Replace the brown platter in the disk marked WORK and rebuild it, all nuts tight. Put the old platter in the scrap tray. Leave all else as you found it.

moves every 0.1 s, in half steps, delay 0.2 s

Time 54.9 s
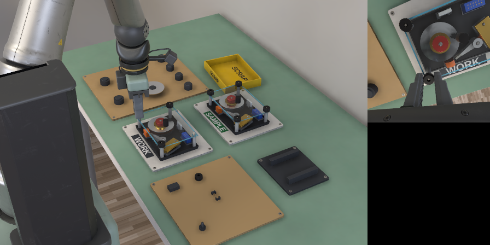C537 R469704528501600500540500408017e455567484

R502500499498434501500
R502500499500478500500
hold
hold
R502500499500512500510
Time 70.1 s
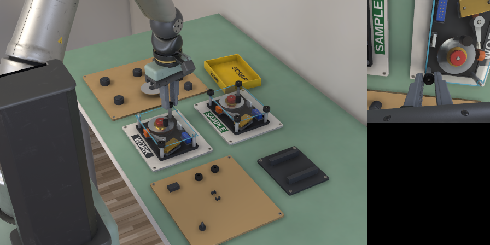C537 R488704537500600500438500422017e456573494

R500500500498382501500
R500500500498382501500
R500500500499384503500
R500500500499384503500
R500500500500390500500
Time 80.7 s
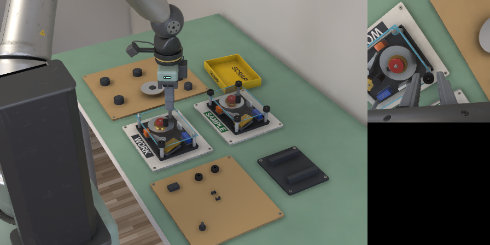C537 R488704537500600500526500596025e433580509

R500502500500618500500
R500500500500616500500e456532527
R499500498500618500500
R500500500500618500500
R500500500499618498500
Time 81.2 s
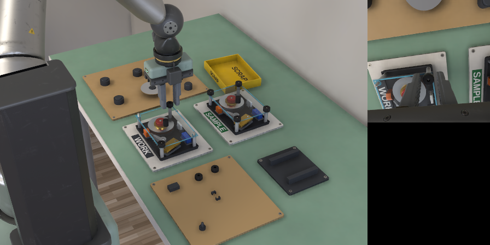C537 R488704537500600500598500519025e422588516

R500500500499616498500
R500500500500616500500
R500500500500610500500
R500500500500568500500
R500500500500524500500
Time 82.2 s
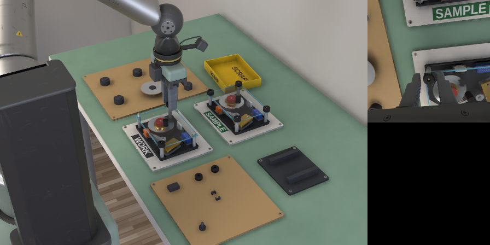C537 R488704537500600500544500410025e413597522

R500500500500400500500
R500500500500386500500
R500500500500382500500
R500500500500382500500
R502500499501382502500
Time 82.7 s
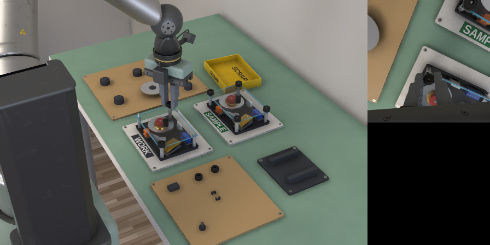C537 R488704537500600500594500467017e419590517

R502500499501382502500
R502500499500382500500e533474478
R502500499500382500500
R502500499500382500500
R502500499500382500500
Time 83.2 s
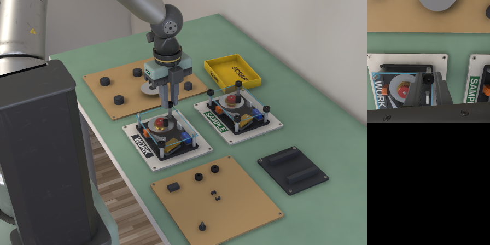C537 R488704537500600500570500571017e429582511

R502500499500382500500
R502500499500384500500
R502500499500384500500
R502500499500382500500
R502500499498382501500
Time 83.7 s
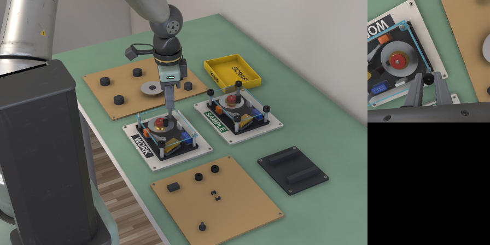C537 R488704537500600500467500594017e440576504

R502500499498382501500
R502500499500382500500
R502500499501382502500
R502500499500384500500
R500500500500384500500
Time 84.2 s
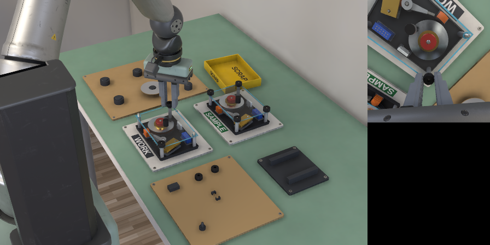C537 R488704537500600500401500511017e451574497

R500500500500382500500
R500500500500382500500
R500500500500382500500e530500482
R500500500500384500500
R500500500500384500500
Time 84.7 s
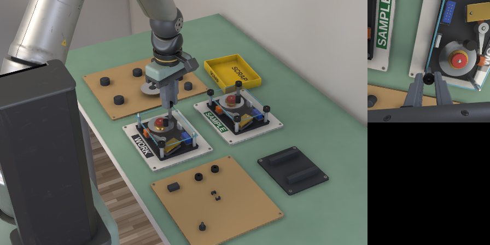C537 R488704537500600500447500415017e460573491

R500500500500382500500
R500500500498382501500
R500500500498382501500
R502500499501392502500
R502500499501432502500
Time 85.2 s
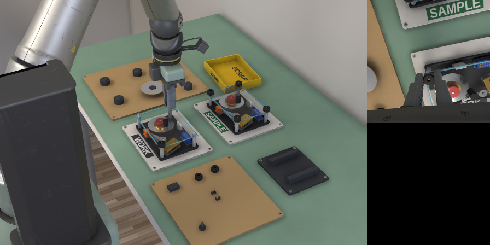C537 R488704537501600500554499416017e469574485

hold
hold
hold
R502500499500512500510
R502500499500528500508
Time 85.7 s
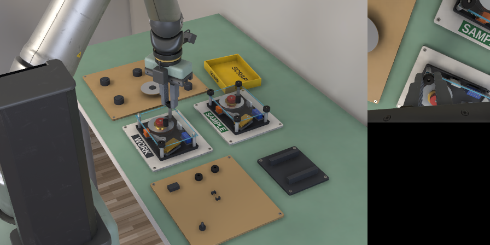C537 R488704537500600500583500445017e473575483

R500500500500564500500
R498500501500600500500
R500500500499616498500
R500500500499618498500
R500500500500616500500
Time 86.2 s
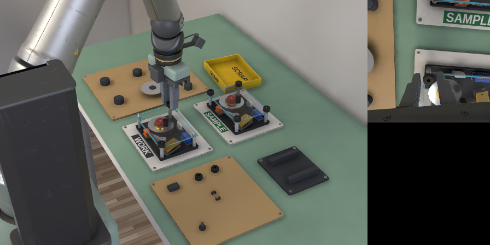C537 R488704537500600500540500408025e467573487

R500500500500616500500e460498526
R500500500500618500500
R498500501500618500500
R501500497500616500500
R500500500500616500500
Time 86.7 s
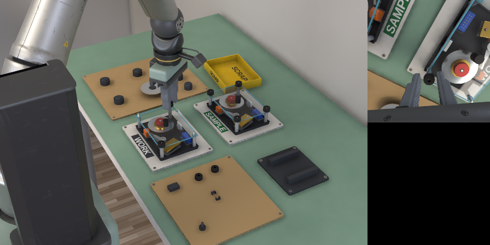C537 R488704537500600500435500424025e457573493

R498500501498616501500
R500500500498616501500
R500500500499616498500
R500500500499616498500
R500502500500618500500
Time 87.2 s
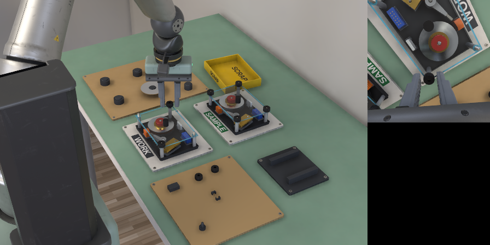C537 R488704537499600500403500525025e447574500

R500500500500618500500
R500500500500616500500
R500500500500616500500
R500500500500616500500
R500500500499618498500e454524528
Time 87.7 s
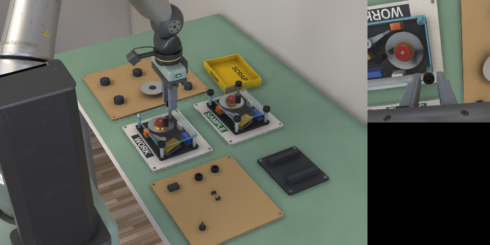C537 R488704537500600500480500598025e437578506

R500500500499618498500
R500500500500616500500
R500500500500616500500
R500502500500616500500
R500502500500618500500
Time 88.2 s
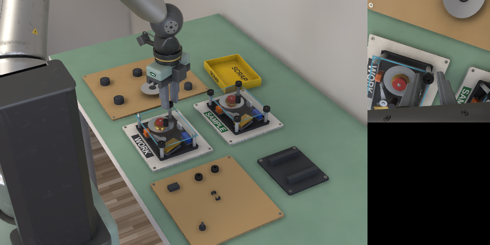C537 R488704537500600500579500561025e426584513

R500500500499618498500
R498500501499616498500
R499500498500608500500e465536522
R502500499500568500500
R500500500500524500500
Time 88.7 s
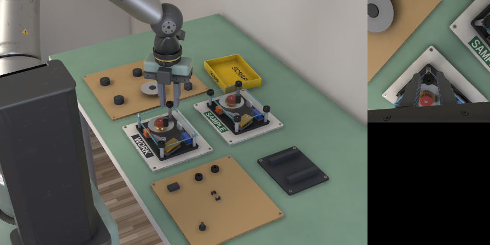C537 R488704537500600500590500456025e416593519

hold
hold
R500500500500490500485
R500500500500474500500
R502500499500436500500
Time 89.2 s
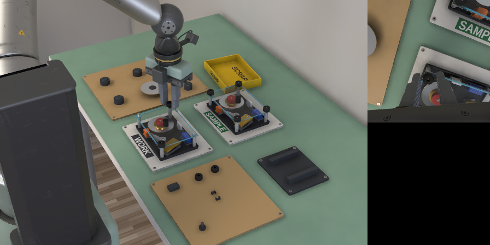C537 R488704537500600500580500440022e416594520

R502500499500400500500
R500500500500386500492
R500500500500382500500
R500500500500382500500
R500500500500382500500
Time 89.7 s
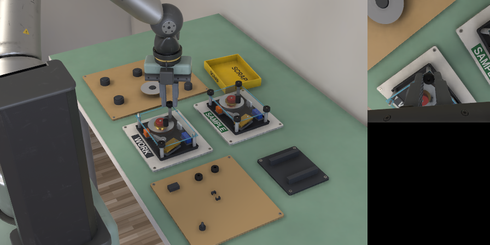C537 R488704537500600500599500513017e423586515

R500500500501384502500
R500500500501384502500
R500500500500382500500e535480480
R500500500500382500500
R500500500500384500500
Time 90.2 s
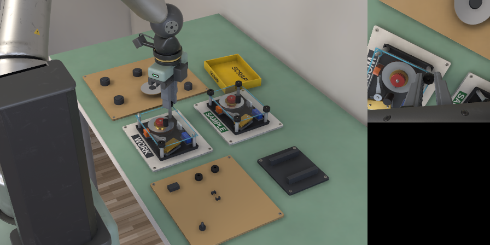C537 R488704537500600500531499595017e434579508

R500500500498384501500
R500500500498382501500
R500502500501382502500
R500500500501382502500
R500500500500384500500
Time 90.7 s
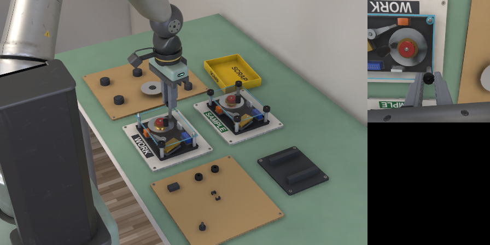C537 R488704537500600500428500569017e444575501

R502502499500384500500
R502502499498384501500
R502502499500384500500
R502502499500382500500
R502502499500382500500
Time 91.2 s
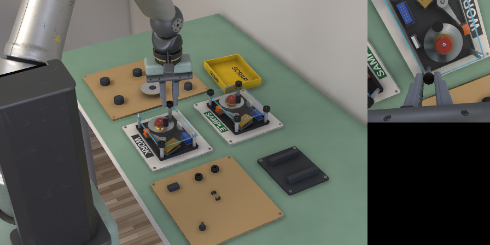C537 R488704537500600500406500466017e454573495

R502502499500384500500
R502502499500384500500e528502482
R502502499500384500500
R500502500498384501500
R502500499498382501500
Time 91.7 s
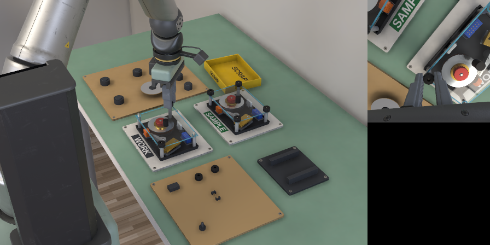C537 R488704537500600500489500401017e463573489

R502498499500382500500
R502496499501392502500
R500496500500434500500
R500498500500478500500
R500500500
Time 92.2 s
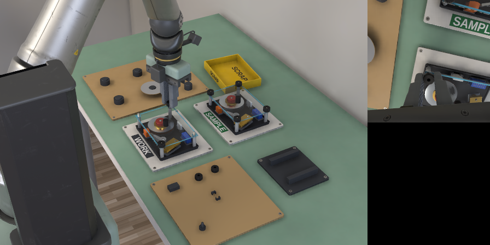C537 R488703537500600500581500441017e471574483

hold
hold
hold
R501482497500550500500
R503464489500598500500
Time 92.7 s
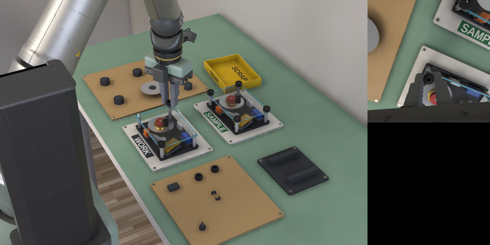C537 R488703537500600500583500444017e471574483

R511466450499616498500
R518482410499616498500
R524492382500614500500
R526498371500616500500
R526500369498616501500
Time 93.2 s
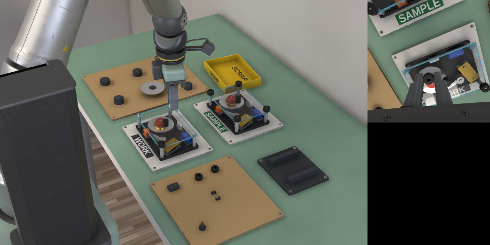C537 R492697520500600500495500400017e462565476

R526500369498616501500
R528500368500614500500
R526506371500614500500
R523526380498614501500
R520550396498614501500
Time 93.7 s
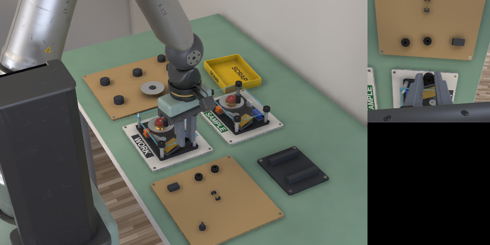C537 R499697484500600501408500460017e459560464

R514562436498616501500
R506562475498608501500
R501550497497566499500
R498532501
R498516501
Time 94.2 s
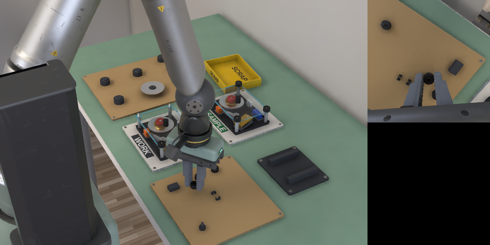C537 R502712469499600500415500552017e473568468

R501508502
hold
hold
R500500500502500499510
hold
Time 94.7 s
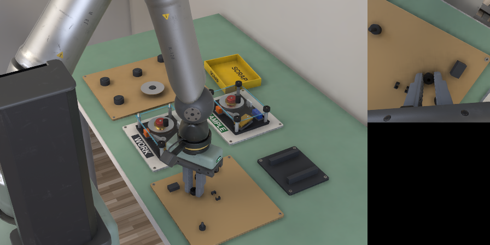C537 R502714469500600500415500553017e475569468

hold
hold
R500498500500508500500
R500490500498544501500
R500478500498584501500
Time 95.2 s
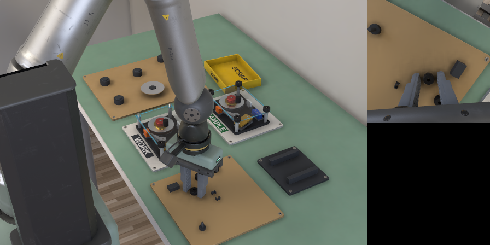C537 R502714469500600500416500555027e475569467

R499466503500602500500
R496460506500606500500
R491454516500606500500
R484454527500606500500
R477462537500606500500
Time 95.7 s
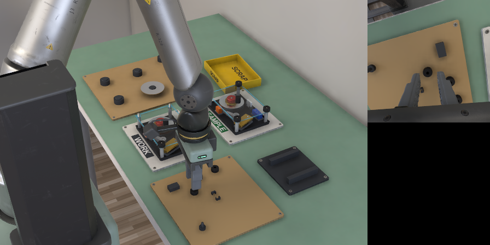C537 R501705470500600500492500600027e461565476

R473472545498606501500
R468484551498606501500
R467492553499606498500
R467498553499606498500
R467500553500606500500
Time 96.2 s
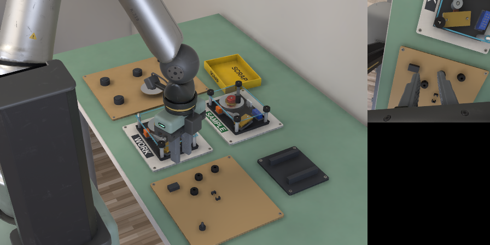C537 R494698483500600500580500560027e442565487

R469500553500606500500
R470502550500606500500
R473512541500606500500
R482520529500606500500
R490520514499606498500
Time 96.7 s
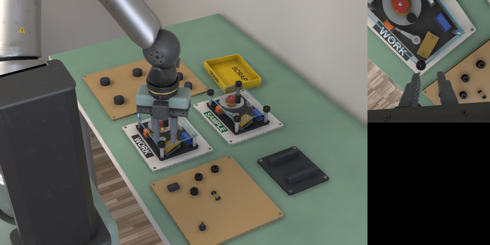C537 R485699496500600500593500464027e425573502

R497518503499606498500
R500516500500606500500
R502514499502598499500
R500510500500560500500
R500508500500520500500
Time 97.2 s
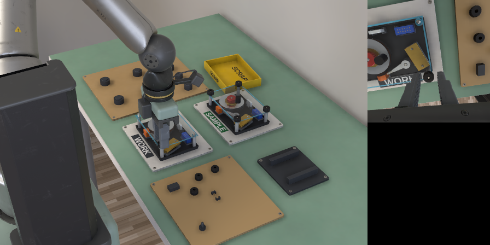C537 R484704498500600500521500402027e418585513

R500504500500502500500
hold
hold
hold
R500500500500490500483
R500500500500474500500
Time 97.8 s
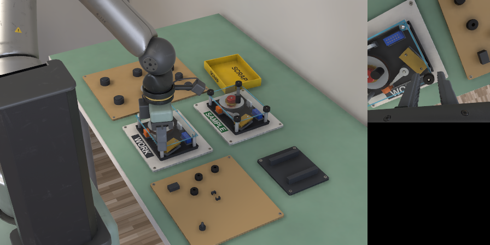C537 R484705498500600500512500401027e418586514

R500500500500438500500e511486488
R500500500500402500500
R500500500500384500500
R500500500500382500493
R500500500501382502500
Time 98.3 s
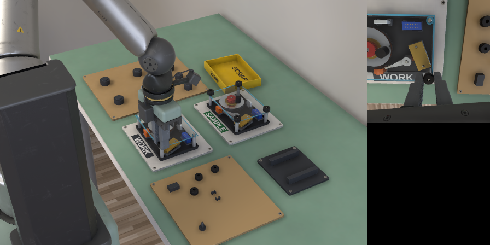C537 R484705498501600500572499430016e422580509

R500500500501382502500
R500500500501382502500
R500500500501382502500e533476468
R500500500501382502500
R500500500501382502500
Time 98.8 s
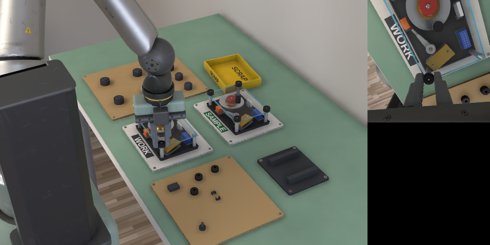C537 R484705498500600500594500534016e432572500

R500500500501382502500
R500500500500382500500
R500500500500384500500
R500500500501382502500
R500500500501382502500
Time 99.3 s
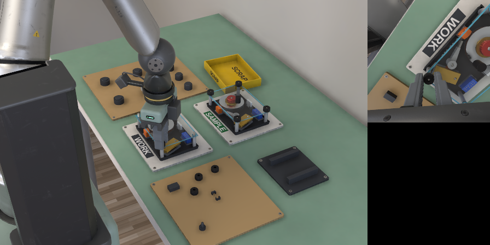C537 R484704498500600500510500600016e441567490

R500500500500384500500
R500500500500384500500
R500500500500382500500
R500500500500382500500
R500500500500382500500
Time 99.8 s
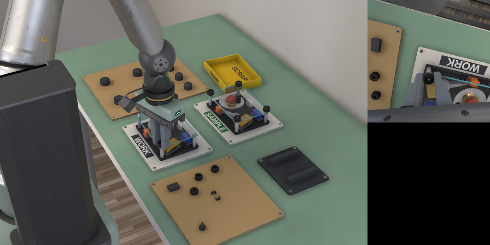C537 R484704498500600500414500552016e449564482

R500500500500384500500
R500500500500384500500
R500500500500382500500
R500500500500382500500
R500500500500384500500e520500483
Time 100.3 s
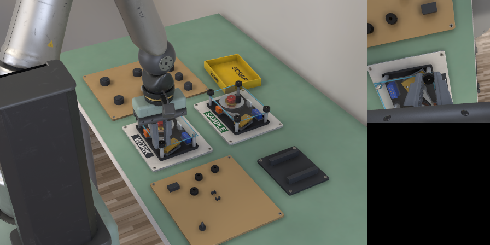C537 R484704498500600500416500445016e456563475

R500500500500384500500
R500500500500382500500
R500500500501382502500
R500500500501384502500
R500500500500392500500
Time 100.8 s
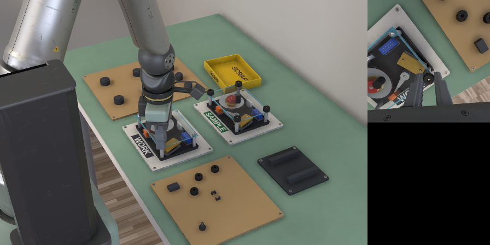C537 R484704498500600500513500401016e462563470

R500500500500432500500
hold
hold
R500500500500500500500
hold
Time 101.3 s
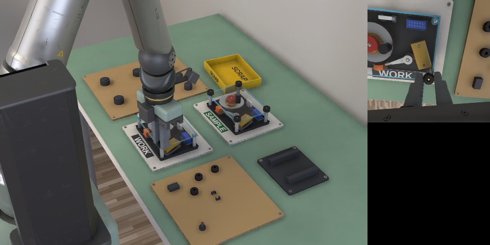C537 R484704498500600500561500421016e465563466

R502500499500502500510
R500500500500510500508
R500502500500526500500
R500502500500562500500
R500500500500598500500
R500498500500616500500
R500500500500618500500
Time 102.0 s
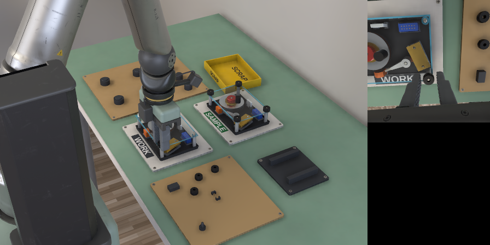C537 R484705498500600500530500405024e462563469

R500500500500618500500e472500530
R500500500498616501500
R498500501498616501500
R500500500499616498500
R500500500499616498500
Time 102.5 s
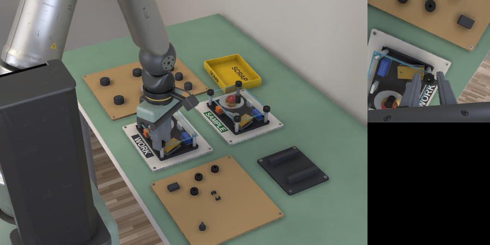C537 R484704498499600500427500431024e456563476

R500500500500618500500
R500500500500618500500
R500500500500616500500
R500500500500616500500
R500500500500616500500
